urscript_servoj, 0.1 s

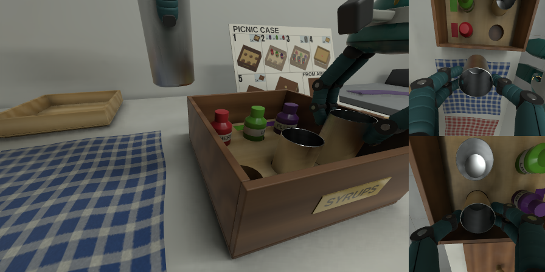R joints 95 78 -71 131 93 -83 60, 380 -205 901, 1 1 -100, 97 26 1, 42, tips 0 -30 145, 12 30 147, -12 29 146. L joints 122 52 -74 115 -70 89 -74, 382 39 1023, 0 -1 -100, -96 -27 0, 43, tips 0 30 145, 12 -30 147, -12 -30 147. Torso joints 429. Base. Head 0 30. Camera 193 0 988, 87 0 -50, 0 -100 0
servoj([1.6511, 1.3670, -1.2395, 2.2896, 1.6170, -1.4414, 1.0433]) # right
rq_move(169) # right
set_thumb([0.000, -0.030, 0.145]) # right
set_index([0.012, 0.030, 0.147]) # right
set_middle([-0.012, 0.029, 0.146]) # right
servoj([2.1359, 0.9022, -1.2900, 2.0004, -1.2194, 1.5609, -1.2955]) # left
rq_move(169) # left
set_thumb([0.000, 0.030, 0.145]) # left
set_index([0.012, -0.030, 0.147]) # left
set_middle([-0.012, -0.030, 0.147]) # left
set_torso([0.429])
set_base([0.000, 0.000, 0.0000])
set_head([-0.0004, 0.5233])

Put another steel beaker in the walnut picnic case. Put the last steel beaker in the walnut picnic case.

servoj([1.6388, 1.3620, -1.2462, 2.2898, 1.5985, -1.4327, 1.0463]) # right
rq_move(200) # right
set_thumb([0.000, -0.018, 0.143]) # right
set_index([0.012, 0.021, 0.145]) # right
set_middle([-0.012, 0.021, 0.145]) # right
rq_move(199) # left
set_thumb([0.000, 0.019, 0.143]) # left
set_index([0.012, -0.020, 0.145]) # left
set_middle([-0.012, -0.021, 0.145]) # left
